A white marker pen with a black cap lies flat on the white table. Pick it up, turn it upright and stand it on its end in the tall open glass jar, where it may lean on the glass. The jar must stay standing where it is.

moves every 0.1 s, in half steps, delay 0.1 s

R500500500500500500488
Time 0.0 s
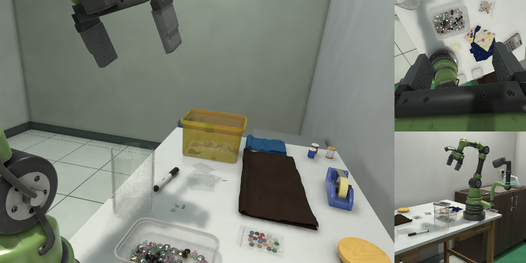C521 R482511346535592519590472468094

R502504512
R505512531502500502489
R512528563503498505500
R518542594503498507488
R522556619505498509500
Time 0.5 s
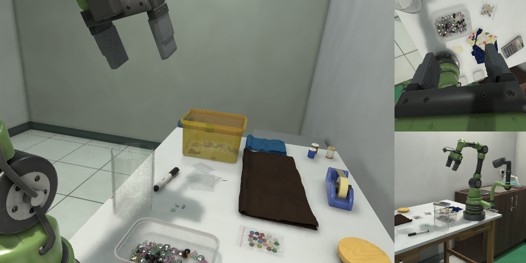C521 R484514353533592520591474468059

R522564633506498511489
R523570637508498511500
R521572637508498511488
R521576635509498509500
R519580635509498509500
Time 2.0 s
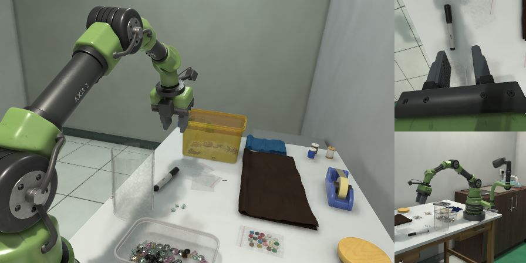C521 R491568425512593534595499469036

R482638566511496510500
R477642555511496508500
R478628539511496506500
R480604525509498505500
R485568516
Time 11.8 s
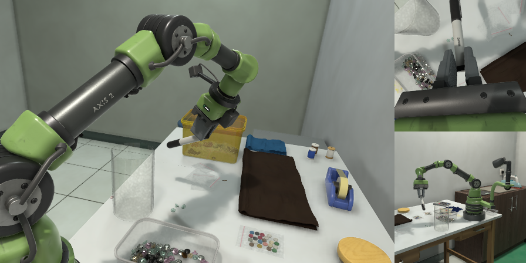C521 R504554402468590529558494581016

R433414489474488458500
R431424487474488458500
R429438485474488458500
R428452485474488459500
R428466483472488459500
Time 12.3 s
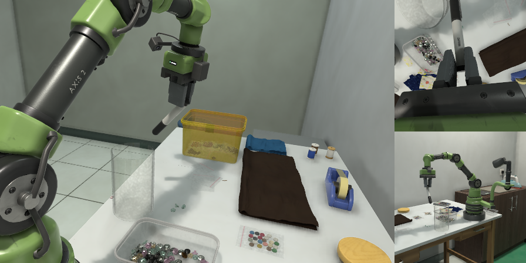C521 R491538399495599511549493587016

R428476481472488459500
R430486479472488459500
R432494479474488459500
R442498481477490466500
R454500485482492473500
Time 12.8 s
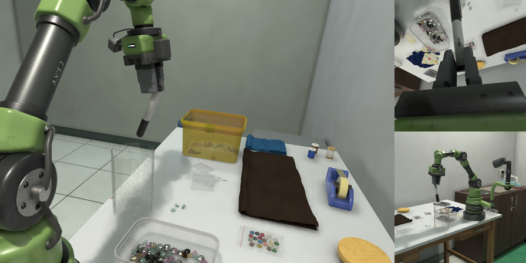C521 R477534395522597493540498591016

R471500491
hold
R494500499498498498500
hold
R500500500
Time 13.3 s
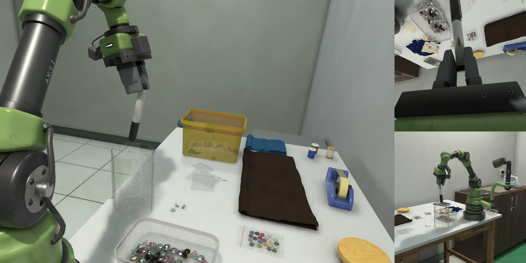C521 R472534394532594488538500593016

hold
R500504500
R500516500
R500536500
R500562500
R500586500
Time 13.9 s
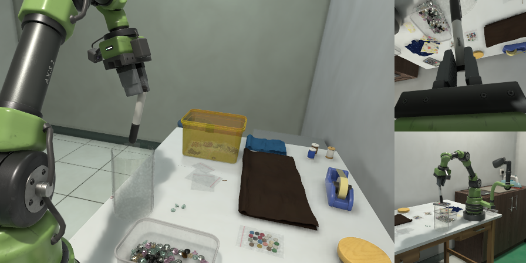C521 R472537394532594488537500593016

R500602500
R498610500
R498610500
R498610500
R500608500
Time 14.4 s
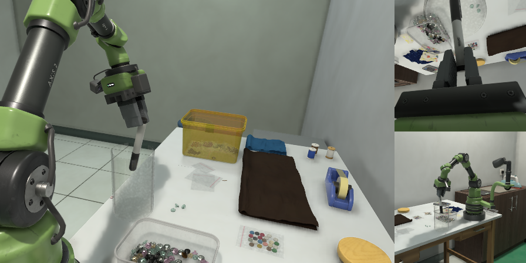C521 R472558394532594487537500593016

R500606498
R500592498500500500500
R500576500
R500554500
R500538500
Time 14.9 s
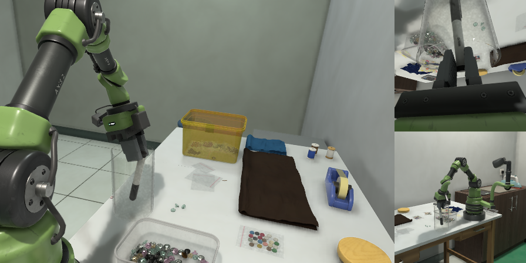C521 R472576394532594487537500593016

hold
R500510500500500500514
hold
hold
hold
